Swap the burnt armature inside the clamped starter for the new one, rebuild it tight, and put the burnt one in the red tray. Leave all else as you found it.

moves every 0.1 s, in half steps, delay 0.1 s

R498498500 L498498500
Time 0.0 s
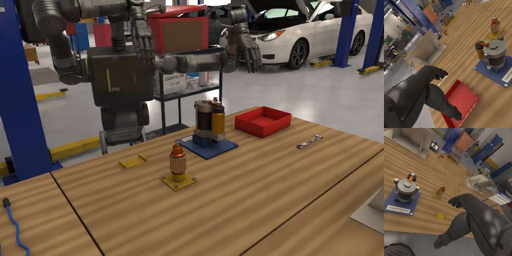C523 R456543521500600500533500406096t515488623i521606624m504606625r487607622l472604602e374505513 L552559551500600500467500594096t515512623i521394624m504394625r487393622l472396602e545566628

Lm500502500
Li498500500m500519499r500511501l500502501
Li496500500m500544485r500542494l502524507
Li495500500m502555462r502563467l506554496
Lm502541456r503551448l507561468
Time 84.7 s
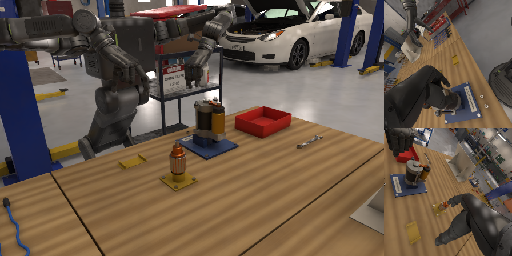C523 R447559467500600500597500476093t515493624i523601625m506601626r490540566l479539560e346516466 L500570526500600500568500574009t515471624i515435625m506457574r490460566l478461560e539509617

L572502402500516500500e493526404
L570504406500514500500e487530403
L564504415498512500500e482530410
L551512435498510500500
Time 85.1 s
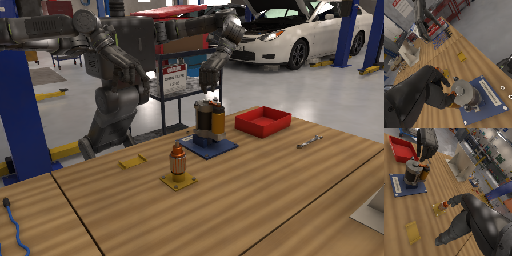C523 R448559467500600500597500476093t515493624i523601625m506601626r490540566l479539560e346516466 L514571505499600500576500565009t515471624i515435625m506457574r490460566l478461560e537514597

L535520457498506498500
L520528479
L509536495
L504526503
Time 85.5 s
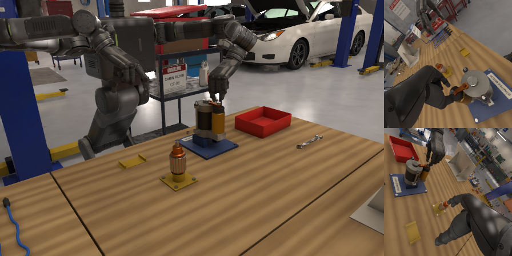C523 R447559467500600500597500476093t515493624i523601625m506601626r490540566l479539560e346517466 L520576497499600500578500562009t515471624i515435625m506457574r490460566l478461560e534520586

Lt500498500i500502500
Lt500496500i501505500
Lt500496500
Lt500496500i501505500
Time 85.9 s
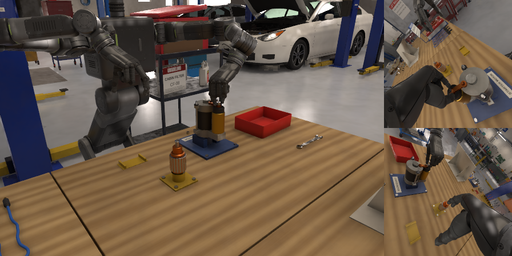C523 R447559467500600500597500476093t515493624i523601625m506601626r490540566l479539560e346517466 L520579496500600500578500562006t515468624i516438626m506457574r490460566l478461560e534522585

Lt500496500i500505500
Lt500496500i500503500
Lt500497499i500505498
Lt501492497i502510496m500500498r500499498l501500498
Lt501487495i502515494m500500497r500500497
Li502514495m500500497r500500497l501499497
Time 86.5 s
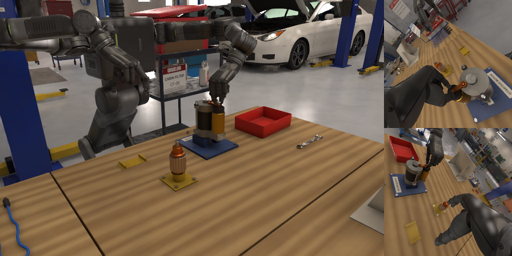C523 R447559467500600500597500476093t515493624i523601625m506601626r490540566l479539560e346517466 L520578496500600500578500562002t515466624i516441626m506457574r490460566l478461559e534522585

Lt501487496m500500497r500500497
Lm500500497r500500497l501500498
Lm500500497r500500497l500500498
hold
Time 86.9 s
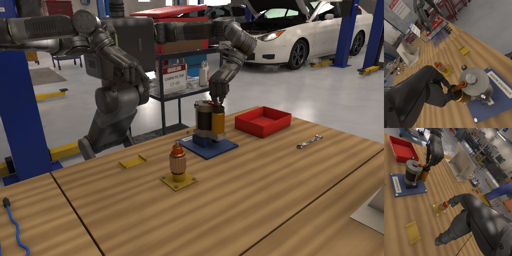C523 R447559467500600500597500476093t515493624i523601625m506601626r490540566l479539560e346517466 L520579496500600500578500562001t515465624i516442625m506456569r490460561l479460556e534522585

Lm500500497r500499497l500500498
hold
Lm500500497r500499498l500499498
hold
Lm500499497r500499498l500499498
hold
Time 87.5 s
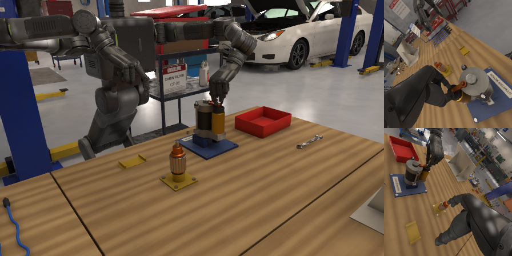C523 R447559467500600500597500476093t515493624i523601625m506601626r490540566l479539560e346517466 L520579496500600500578500562001t515465624i516442625m506456565r490459557l478459552e534522585

hold
L501496504500468500500r499498499l500499499e508480526
L501496504500434500500
L501496504500416500500e507438546
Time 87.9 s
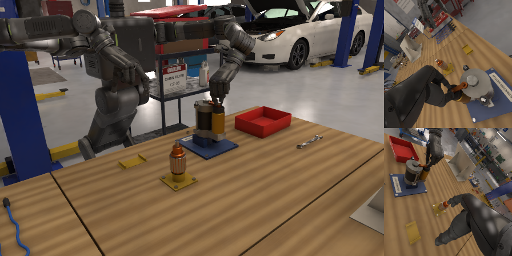C523 R448559467500600500597500476093t515493624i523601625m506601626r490540566l479539560e346517466 L520579496500600500568500573001t514465624i516442625m506455563r490457556l478458551e535521587

L502496502498420500500
L504496503498448500500
L504496503t507487496
hold
